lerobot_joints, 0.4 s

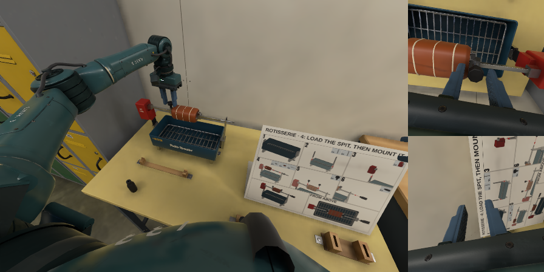R joints 79 95 -65 137 72 -58 -51, 429 -320 361, 75 14 -65, -63 -13 -76, 30. L joints 89 39 -81 58 -95 97 -166, 590 335 258, 0 0 -100, 9 100 0, 35. Torso joints 481. Base. Head 18 44. Camera 107 25 593, 68 22 -69, 31 -95 0
{"right_j1.pos": 79.0, "right_j2.pos": 94.5, "right_j3.pos": -65.2, "right_j4.pos": 137.1, "right_j5.pos": 71.6, "right_j6.pos": -57.6, "right_j7.pos": -51.0, "right_grip.pos": 27, "left_j1.pos": 88.5, "left_j2.pos": 39.4, "left_j3.pos": -80.5, "left_j4.pos": 58.4, "left_j5.pos": -95.4, "left_j6.pos": 96.9, "left_j7.pos": -166.4, "left_grip.pos": 32, "t1.pos": 481.3, "forward.pos": 0.0, "left.pos": 0.0, "turn_left.pos": 0.0, "pan.pos": 18.0, "tilt.pos": 44.0}

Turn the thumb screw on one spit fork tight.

{"right_j1.pos": 79.0, "right_j2.pos": 94.5, "right_j3.pos": -65.2, "right_j4.pos": 137.1, "right_j5.pos": 71.6, "right_j6.pos": -57.6, "right_j7.pos": -51.0, "right_grip.pos": 27, "left_j1.pos": 88.1, "left_j2.pos": 39.2, "left_j3.pos": -79.5, "left_j4.pos": 58.2, "left_j5.pos": -96.2, "left_j6.pos": 97.6, "left_j7.pos": -122.9, "left_grip.pos": 32, "t1.pos": 481.3, "forward.pos": -0.1, "left.pos": 0.0, "turn_left.pos": 0.0, "pan.pos": 17.9, "tilt.pos": 44.0}
